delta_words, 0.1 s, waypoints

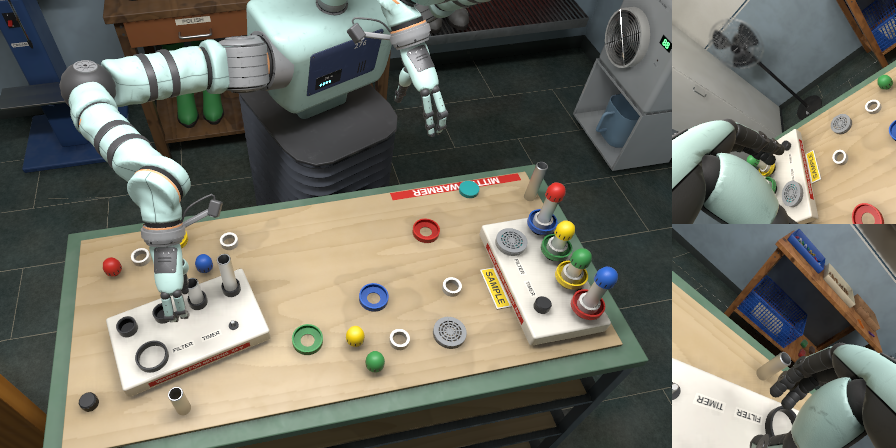R -254 811 477, 0 100 0, 1 0 -100, 33, tips 12 17 104, 20 62 106, 5 62 105. L 136 639 744, 0 100 0, -53 0 85, 81, tips 13 10 103, 18 -89 104, 3 -90 105. Base. Camera 1806, 0 79 62, 100 0 0

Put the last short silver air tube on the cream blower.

R left 1 down 9 near 50 ccw 2 close 1t500500500i500500500m500500500 L right 0 B500500500
